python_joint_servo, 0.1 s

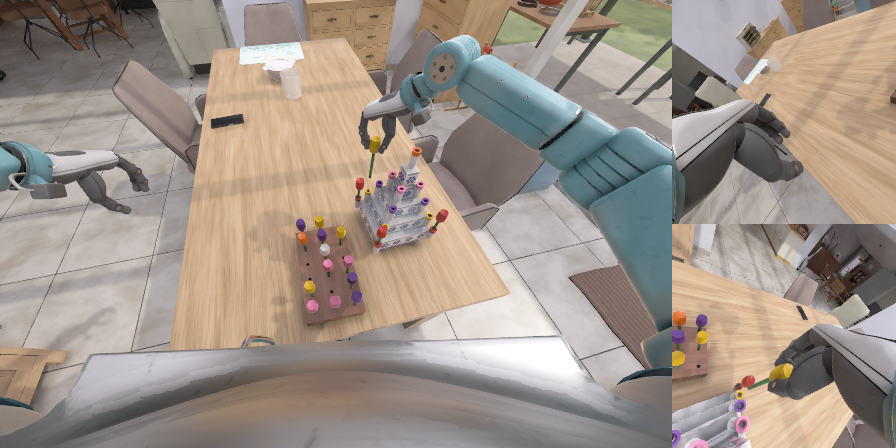R joints 78 32 -68 81 79 -64 -9, 572 -113 311, 0 0 -100, 60 80 0, 21, tips 14 27 125, 21 62 126, 5 64 127. L joints 52 93 -52 123 71 -52 32, 419 401 319, 0 0 -100, -99 10 0, 41, tips 15 -19 124, 21 -75 126, 4 -75 125. Torso joints 389. Base. Head -2 57. Camera 112 -2 672, 54 -2 -84, -4 -100 0
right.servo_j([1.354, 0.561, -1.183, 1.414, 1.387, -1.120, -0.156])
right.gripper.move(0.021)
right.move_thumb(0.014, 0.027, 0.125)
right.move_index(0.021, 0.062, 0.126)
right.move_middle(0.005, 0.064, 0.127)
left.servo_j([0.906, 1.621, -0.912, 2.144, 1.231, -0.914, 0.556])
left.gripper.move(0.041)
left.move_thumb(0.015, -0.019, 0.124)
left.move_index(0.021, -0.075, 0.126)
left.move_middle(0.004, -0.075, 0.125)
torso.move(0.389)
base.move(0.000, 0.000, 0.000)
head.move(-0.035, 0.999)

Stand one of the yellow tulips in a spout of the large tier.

right.servo_j([1.362, 0.612, -1.137, 1.324, 1.465, -1.156, -0.309])
right.gripper.move(0.005)
right.move_thumb(0.016, 0.041, 0.121)
right.move_index(0.022, 0.060, 0.124)
right.move_middle(0.005, 0.057, 0.124)
left.gripper.move(0.042)
left.move_index(0.021, -0.076, 0.126)
left.move_middle(0.004, -0.076, 0.125)
